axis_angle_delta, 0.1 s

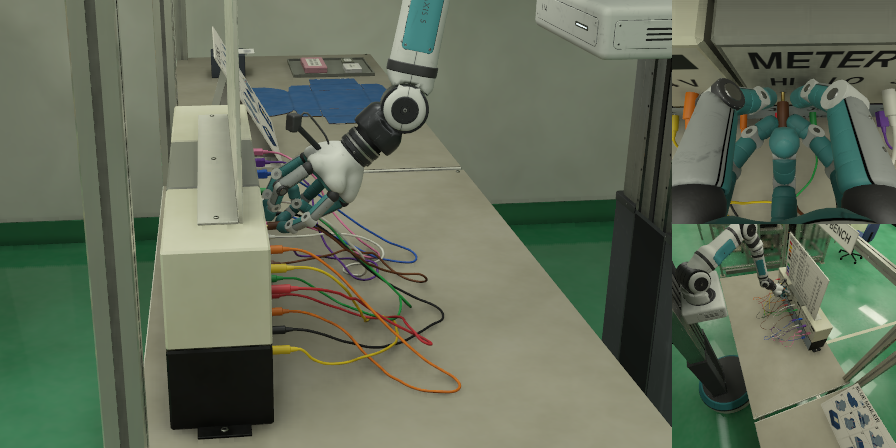R 650 218 181, 74 -2 -67, -56 -58 -60, 22, tips 0 -25 147, 23 -8 146, 4 11 144, 13 -17 93, -14 -1 144. Base. Camera 755 1674 716, -12 -93 -35, -99 13 0

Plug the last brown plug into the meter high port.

position: 0.4 0.0 0.1; rotation: 0.60 -0.80 0.05 0.1; gripper: 0.8; index: 0.0 0.0 0.0; middle: -0.9 -0.8 -0.7; ring: 0.0 0.0 0.0; little: 1.1 0.5 -0.7
base: 0.0 0.0 0.0
